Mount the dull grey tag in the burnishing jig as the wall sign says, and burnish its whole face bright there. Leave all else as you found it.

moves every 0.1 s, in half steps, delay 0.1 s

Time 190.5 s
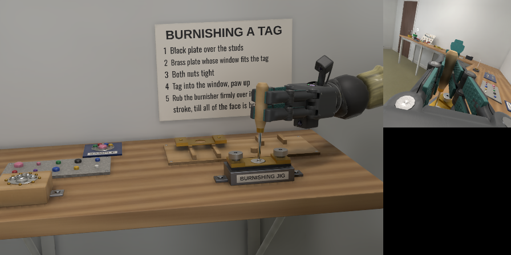C514 R532547488424491436436500577019e694524523

R503506492
R520506475
R517506478
R494506503
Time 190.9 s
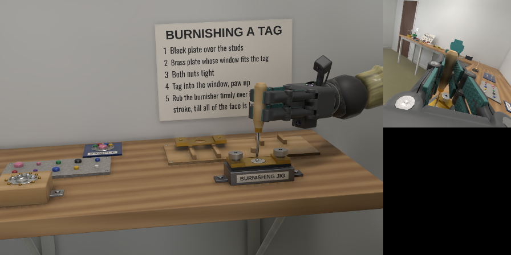C514 R533547487423491436436499577019e694523523

R474504525
R481506515
R503506492
R516506479
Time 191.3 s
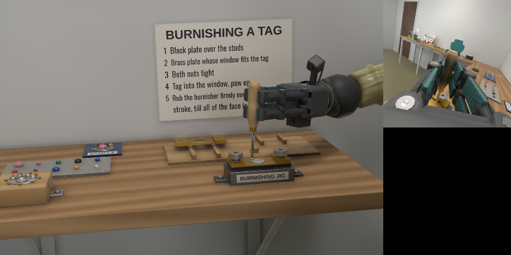C514 R530547489424491436436499576019e691522524

R513506482
R494506500
R481506518
R484506513
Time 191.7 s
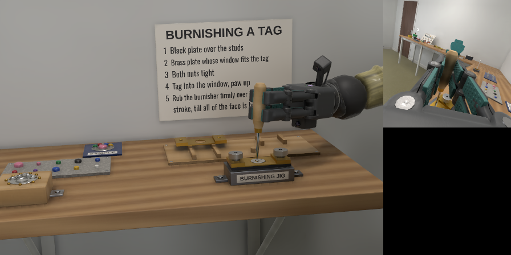C514 R531547487424491436436500577019e693523523

R500506494
R506506492
hold
hold
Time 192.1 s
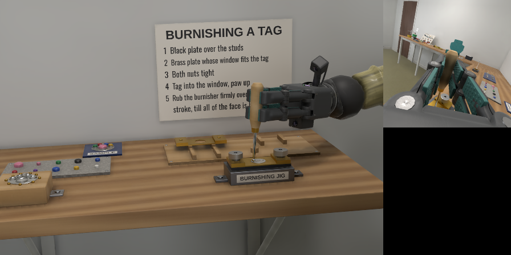C514 R531547487424491436436499577019e692523524

R504504493
R506504489
R497504500
R486504514
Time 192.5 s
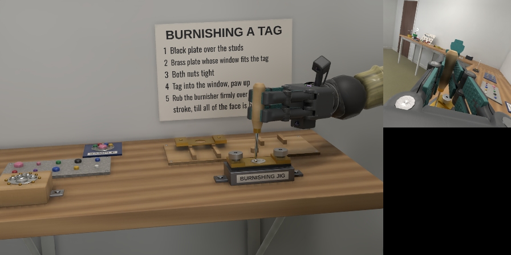C514 R531547486424491436436499577019e693523523

R494504506
R509504489
R504504496500500500500
R491504511
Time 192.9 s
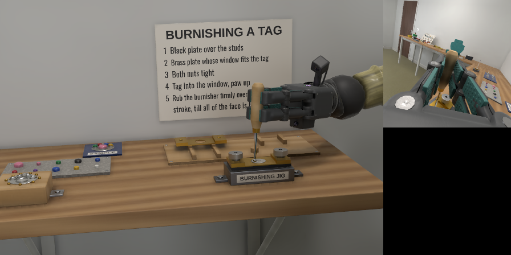C514 R531547486424491436436499577019e692522523

R497504503
R510504487
R503504497
R487504513
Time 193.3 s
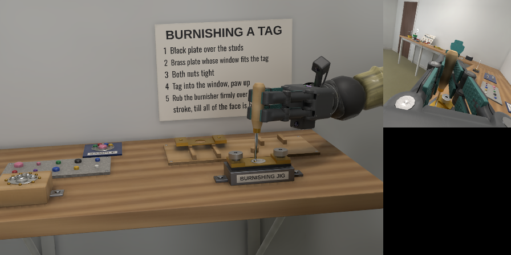C514 R532547486424490436436499577019e692523523

R496504501
R511504486
R503504497e506510500
R487504515e490502507
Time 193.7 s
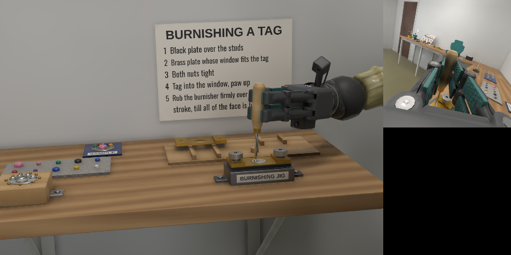C514 R532547486424490436436499577019e692523523

R496504504e500496500
R513504485e517504492
R504504496
R486504517
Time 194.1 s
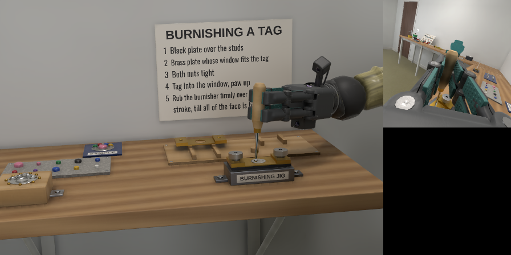C514 R532547486424490436436499577019e693524523

R489504511
R507504493
R517504483
R513504485
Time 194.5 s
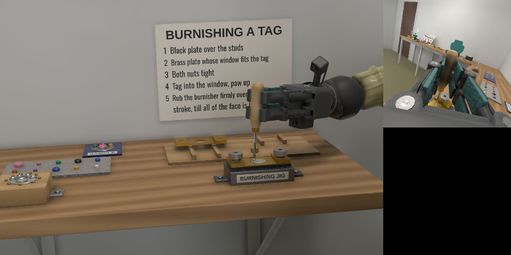C514 R532547487424490436436499577019e692524524

R494504506
R479504527
R487504515
R507504490
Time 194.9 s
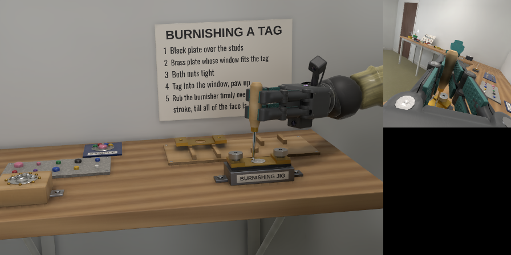C514 R530547489424490435435500576019e691523524

R520504478
R516504482
R494504508
R477504531
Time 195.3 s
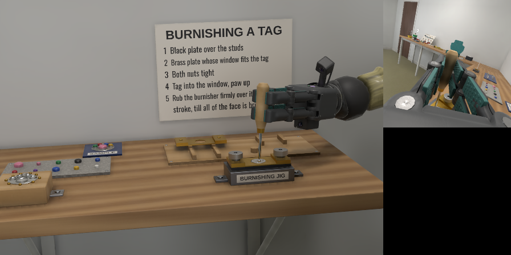C514 R533547486424490436436499577019e694524522

R484504518
R507504490
R523504475
R520504478
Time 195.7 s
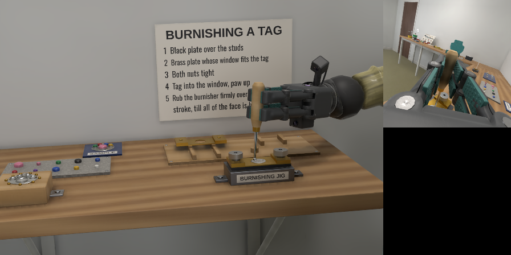C514 R532547488424490436436499577019e692523523

R496504507
R473504535
R483504522
R509504489
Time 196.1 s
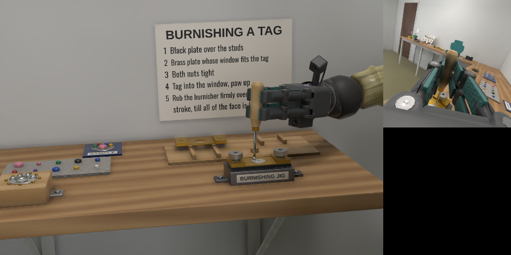C514 R530547491424490435435500576019e692523524

R526504472
R521506476
R494506508
R471504537
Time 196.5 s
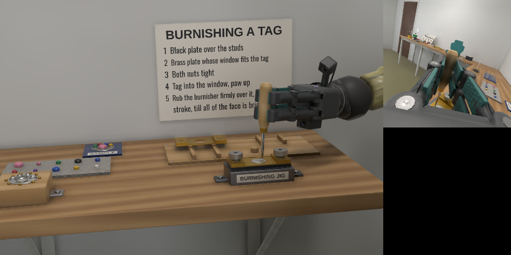C514 R534547487424490436436499577019e696524522

R481504524
R510504490
R526506472
R521506476
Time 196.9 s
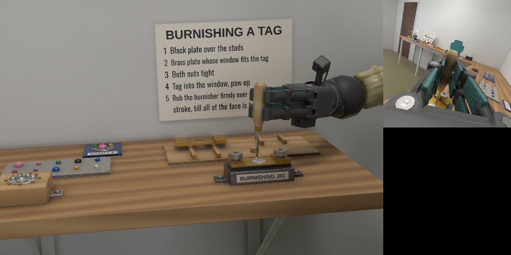C514 R533547489424490436436499577019e693523523

R493506507
R473504535
R483506522
R509506492e516512496
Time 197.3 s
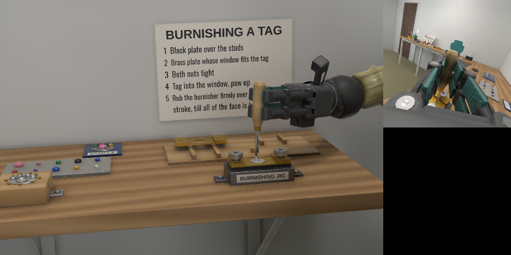C514 R531547491424490435435500576019e693523523

R524506473
R521506476
R496506507
R476506532
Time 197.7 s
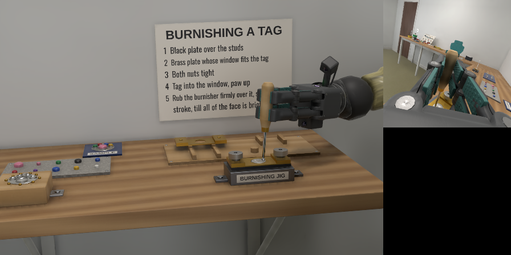C514 R535547488424490436436499577019e697525521

R483506522
R506506492
R521506476
R519506479
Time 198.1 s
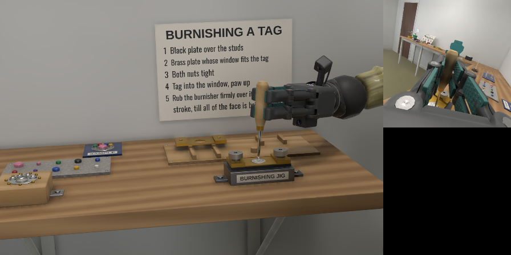C514 R534547490424490436436499577019e694524523

R497506506
R477506528
R484506518
R506506494
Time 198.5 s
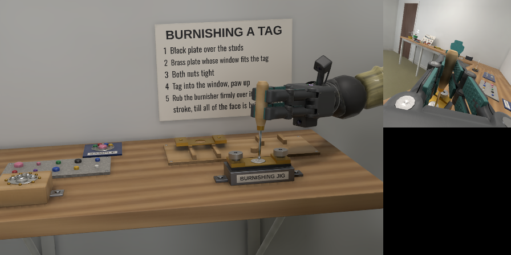C514 R533547492424490435435500576019e694524523

R517506480
R516506482
R496506504
R483506522
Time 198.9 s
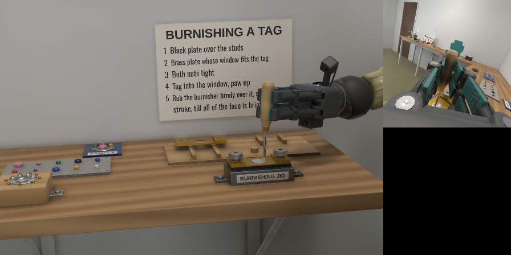C514 R536547489424490436436499577019e697525521

R493506510
R513506485
R511506486
R497506503
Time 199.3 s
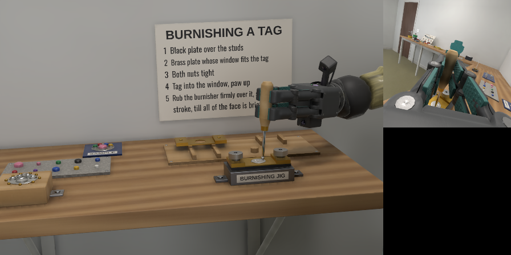C514 R536547489424490436436499577019e696525521

R491506508
hold
hold
R493504507
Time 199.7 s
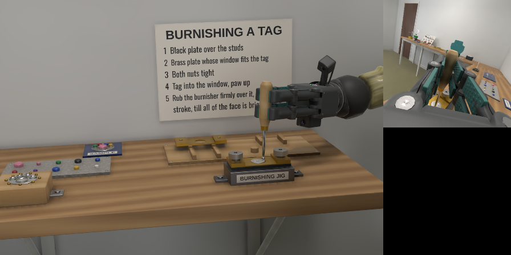C514 R535547490424490436435500576019e696524522

R493504510
R501504499
R510504487
R503504497
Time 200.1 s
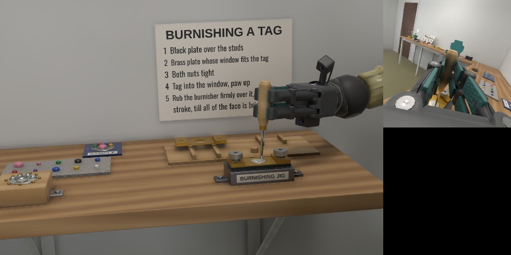C514 R535547490424490436436499576019e696524522

R489504511
R496504504
R509504489
R503504497
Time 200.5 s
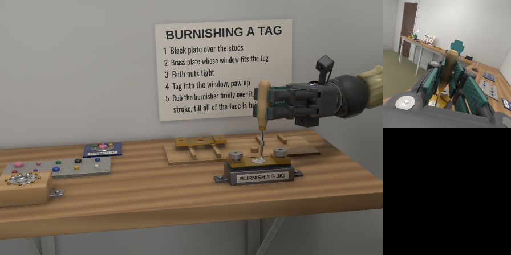C514 R535547491424490436436499576019e696524522

R489504511
R496504501
R509504486
R503504497
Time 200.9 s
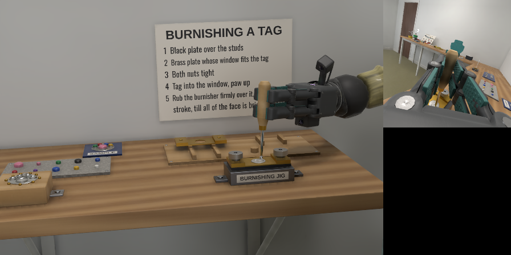C514 R535547490424490436436499576019e696524522

R487504515
R494504503
R510504485
R503504494
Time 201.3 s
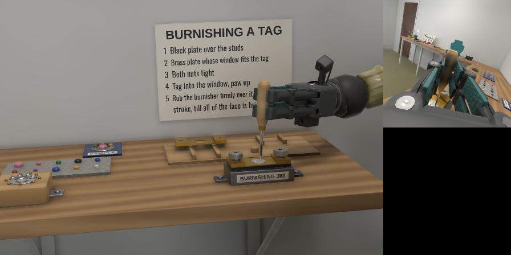C514 R535547490424490436435499576019e695523522

R487504515
R494504503
R513504482
R503504494
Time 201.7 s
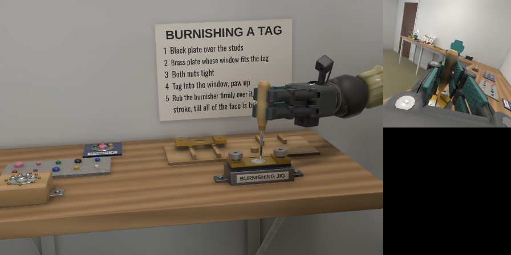C514 R535547490424490436436499576019e695523522

R481504518
R484504513e486502508
R504504490e509510497
R517504478
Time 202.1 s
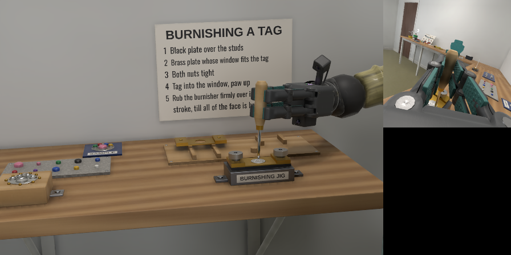C514 R533547491424490436435500576019e694524522

R513504482
R491504506
R474504525
R483504514
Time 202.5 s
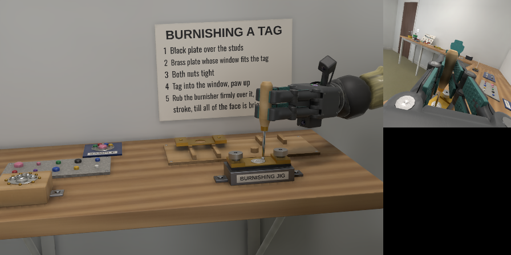C514 R534547490424490436435500576019e696525522

R506504489
R520504475
R516504476
R490504504
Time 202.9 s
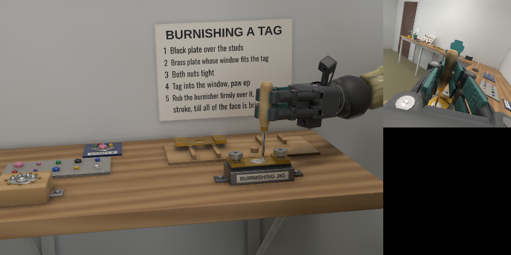C514 R535547489424490436436499577019e696524522

R470504529
R480504517
R507504487
R523504472
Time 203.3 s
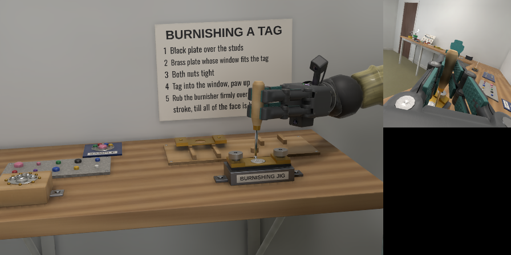C514 R532547491424490436435499576019e693523523

R517504475
R490504504
R469504531
R479504518
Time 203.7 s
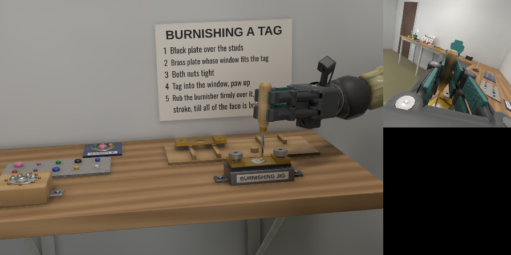C514 R533547490424490436436500576019e695524522

R507504487
R524504471
R519504473
R490504504
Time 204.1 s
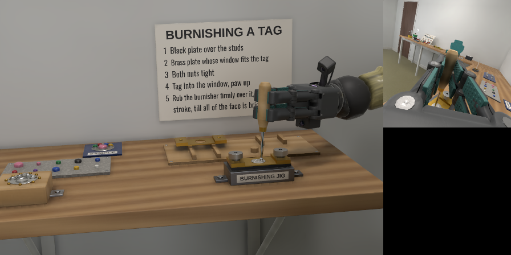C514 R535547488424490436436499577019e695524522

R467504532
R477504520
R506504489
R523504469
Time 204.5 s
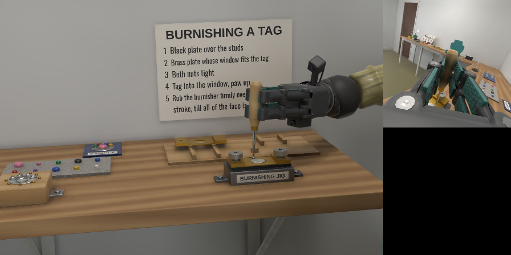C514 R531547490424490436435499576019e691522524

R519504473
R491504503
R469504531e467494518
R479504518e480498511
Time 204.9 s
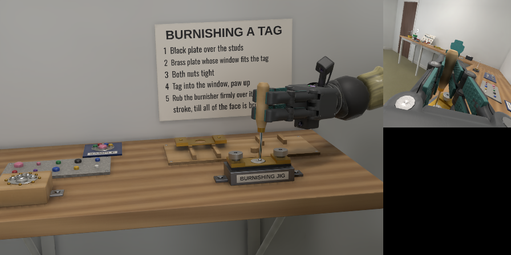C514 R532547488424490436436500576019e694523522

R507504490
R523504472
R517504475
R491504503
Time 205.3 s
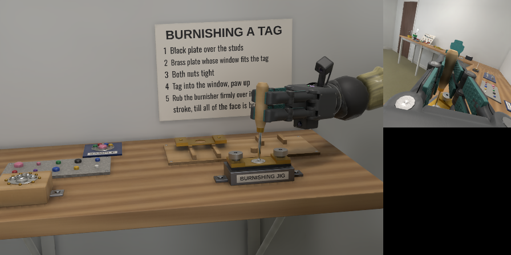C514 R533547487424490436436499577019e694524523

R471504528
R479504518
R503504492
R520506475
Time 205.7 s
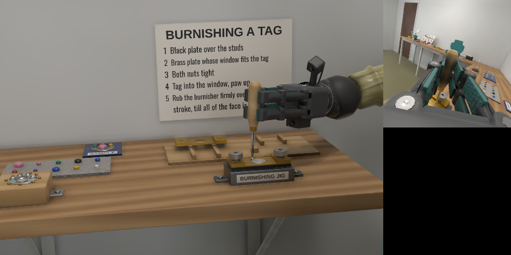C514 R530547489424490436435500576019e691522524

R517506478
R494504503
R476504524
R481504515
